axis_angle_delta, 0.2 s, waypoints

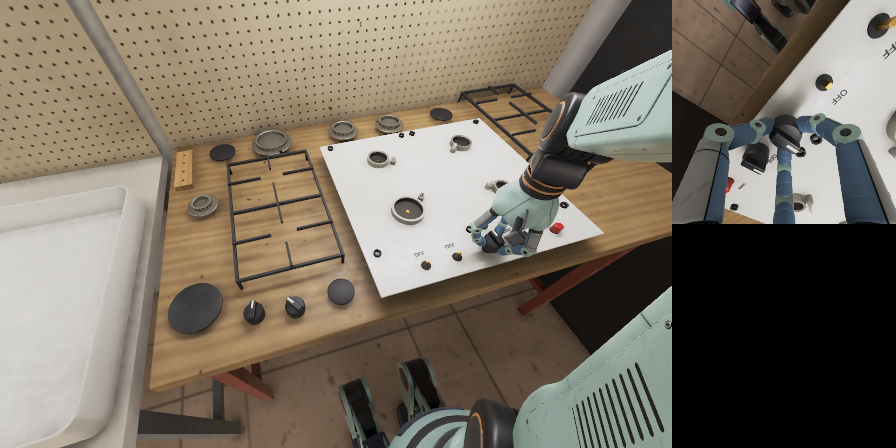R 261 -202 898, -1 -1 -100, 99 15 -1, 30, tips 0 -21 145, 20 12 145, -21 13 145. Base. Head -17 53. Camera 64 188 1350, 58 -18 -79, -30 -96 0

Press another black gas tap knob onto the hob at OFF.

position: 0.0 0.0 -0.5; rotation: -0.22 -0.69 -0.69 0.1; gripper: 1.6; thumb: 0.0 3.1 -1.9; index: -3.9 -2.4 -3.3; middle: 4.1 -2.2 -3.3
base: 0.0 0.0 0.0
